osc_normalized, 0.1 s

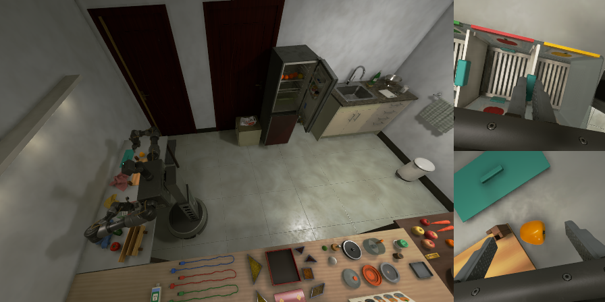R 410 -712 158, 34 -16 -93, -43 -90 0, 100. L 351 24 99, 2 -34 -94, -100 -6 0, 10. Base. Camera -473 749 1702, -11 -60 -79, -98 21 -3

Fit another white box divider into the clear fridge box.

[0.000, 0.000, 0.000, 0.000, 0.000, 0.000, -0.82, -0.001, 0.002, -0.024, 0.000, 0.000, 0.000, 1.00, 0.000, 0.000, 0.000]
